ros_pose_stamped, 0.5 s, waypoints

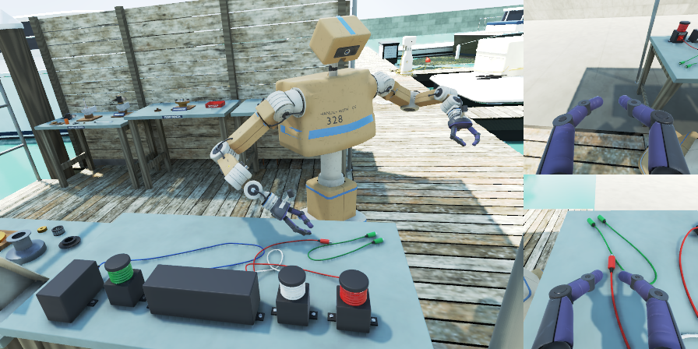R 321 -383 915, 60 56 -58, 68 -73 0, 22, tips 0 -20 146, 0 19 146. L 404 370 1069, 72 -51 -47, -58 -81 -1, 23, tips 0 20 146, 0 -19 146. Base. Camera 1090 -943 1562, -81 42 -41, 49 87 -8
right_pose: {position: {x: 0.3208, y: -0.3835, z: 0.9147}, orientation: {x: -0.827, y: -0.326, z: -0.426, w: 0.168}}
right_gripper: {position: 0.0222}
right_thumb: {thumb_x: 0.0000, thumb_y: -0.0197, thumb_z: 0.1460}
right_index: {index_x: 0.0000, index_y: 0.0191, index_z: 0.1463}
left_pose: {position: {x: 0.4041, y: 0.3701, z: 1.0688}, orientation: {x: 0.816, y: -0.263, z: 0.491, w: 0.155}}
left_gripper: {position: 0.0227}
left_thumb: {thumb_x: 0.0000, thumb_y: 0.0202, thumb_z: 0.1457}
left_index: {index_x: 0.0000, index_y: -0.0192, index_z: 0.1462}
base: {forward: 0.0000, left: 0.0000, turn_left: 0.000}

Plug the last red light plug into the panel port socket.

right_pose: {position: {x: 0.3412, y: -0.3645, z: 0.8773}, orientation: {x: -0.828, y: -0.323, z: -0.428, w: 0.167}}
right_gripper: {position: 0.0230}
right_thumb: {thumb_x: 0.0000, thumb_y: -0.0207, thumb_z: 0.1460}
left_pose: {position: {x: 0.4039, y: 0.3701, z: 1.0690}, orientation: {x: 0.816, y: -0.263, z: 0.491, w: 0.155}}
left_gripper: {position: 0.0215}
left_thumb: {thumb_x: 0.0000, thumb_y: 0.0194, thumb_z: 0.1464}
left_index: {index_x: 0.0000, index_y: -0.0193, index_z: 0.1462}
base: {forward: 0.0000, left: 0.0001, turn_left: 0.000}
